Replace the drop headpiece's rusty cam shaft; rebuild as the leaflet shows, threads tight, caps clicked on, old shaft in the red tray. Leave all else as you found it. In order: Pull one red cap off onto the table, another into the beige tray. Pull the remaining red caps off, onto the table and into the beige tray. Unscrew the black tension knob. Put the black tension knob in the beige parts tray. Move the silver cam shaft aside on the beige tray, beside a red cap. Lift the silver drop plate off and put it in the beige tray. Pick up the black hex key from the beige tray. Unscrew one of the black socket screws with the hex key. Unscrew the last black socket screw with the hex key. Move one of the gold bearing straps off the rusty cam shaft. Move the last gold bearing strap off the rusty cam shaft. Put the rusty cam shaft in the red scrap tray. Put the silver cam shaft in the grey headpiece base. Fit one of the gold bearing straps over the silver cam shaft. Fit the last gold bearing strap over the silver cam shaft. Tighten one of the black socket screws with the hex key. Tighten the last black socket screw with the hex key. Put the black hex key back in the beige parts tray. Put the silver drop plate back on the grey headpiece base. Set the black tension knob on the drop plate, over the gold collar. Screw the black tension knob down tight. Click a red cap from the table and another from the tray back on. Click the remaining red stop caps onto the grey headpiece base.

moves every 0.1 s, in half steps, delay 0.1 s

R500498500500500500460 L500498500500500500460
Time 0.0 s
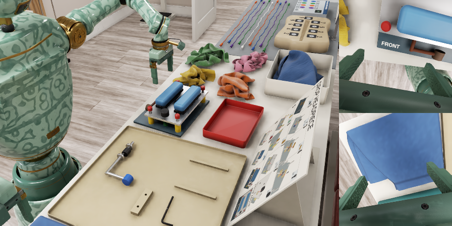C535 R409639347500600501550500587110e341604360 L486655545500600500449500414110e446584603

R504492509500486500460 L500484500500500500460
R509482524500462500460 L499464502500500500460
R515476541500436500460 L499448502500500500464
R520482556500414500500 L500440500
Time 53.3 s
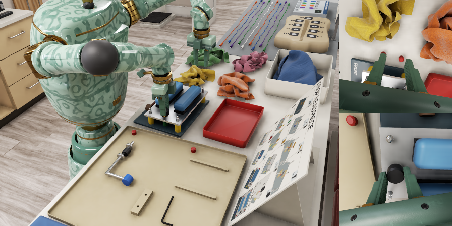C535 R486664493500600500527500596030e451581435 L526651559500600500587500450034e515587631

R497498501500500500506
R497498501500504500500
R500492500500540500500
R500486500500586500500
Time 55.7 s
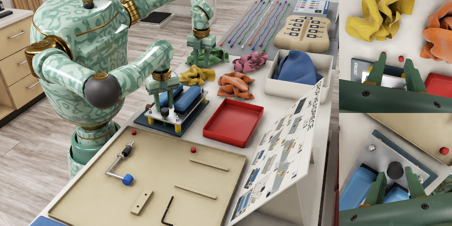C535 R486661493500600500401500489036e450604430 L526651559500600500587500450034e515587631

R499512502500618500500
R499516502501614498500
R498512499501578498500
R498506499500532500500
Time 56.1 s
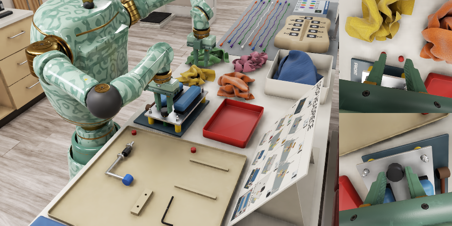C535 R486663493500600500425500567036e449612430 L526651559500600500587500450034e515587631

hold
hold
R499498502500500500464
hold
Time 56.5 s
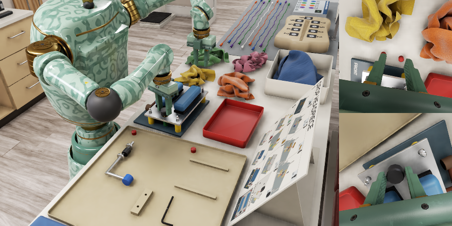C535 R486664493500600500430500571036e450613430 L526651560500600500587500450034e515587631

hold
hold
R497498501500496500500
R499498502500460500500
R499498502500414500500
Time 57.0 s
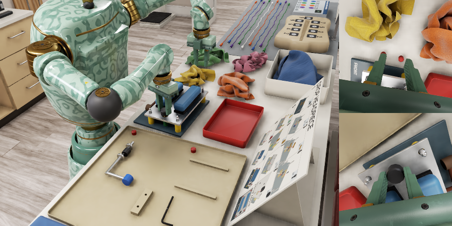C535 R486664493500600500427500569031e450612430 L526651559500600500587500450034e515587631

R499498502500388500500
R499498502499384502500
R499498502499382502500
R499498502500382500500
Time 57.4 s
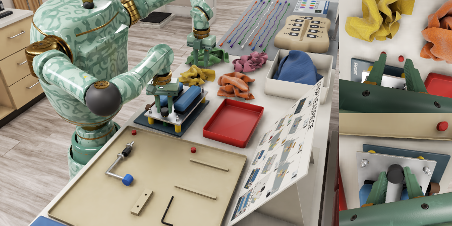C535 R486664493500600500400500495031e450605430 L526651559500600500587500450034e515587631

R499498502500382500500
R499498502498384499500
R499498502498382499500
R499498502498382499500
